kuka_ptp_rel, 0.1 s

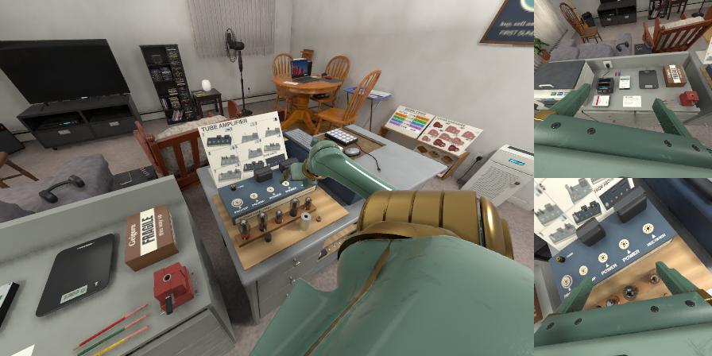R joints -24 47 38 133 69 -101 81, 360 -514 184, 51 -30 -81, -63 -77 -11, 110. L joints 14 83 57 120 -119 115 -42, 373 426 559, 82 -18 -55, -40 -86 -32, 110. Torso joints 320. Base. Head -50 40. Camera 128 -65 605, 49 -59 -64, -77 -64 0

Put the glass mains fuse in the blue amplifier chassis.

R: PTP_REL {A1 -1.64, A2 -0.29, A3 2.42, A4 -0.23, A5 4.41, A6 -4.24, A7 3.58}
